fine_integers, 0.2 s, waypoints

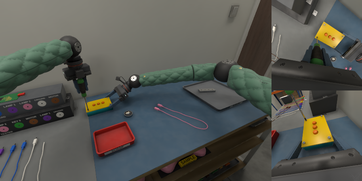R 912 25 33, 13 87 -47, 99 -15 0, 100. L 884 158 179, 0 0 -100, 13 -99 0, 29. Base. Camera 267 210 487, 74 -44 -51, -53 -85 -4
91178,2548,3298,-16977,-14562,-10135,9973,88381,15773,17858,-31308,-2110,-32,2930,0,0,0

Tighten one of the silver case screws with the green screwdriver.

91125,2551,3242,-17075,-14613,-10058,8800,88634,16423,17696,-29400,10975,17,1041,-3,5,0
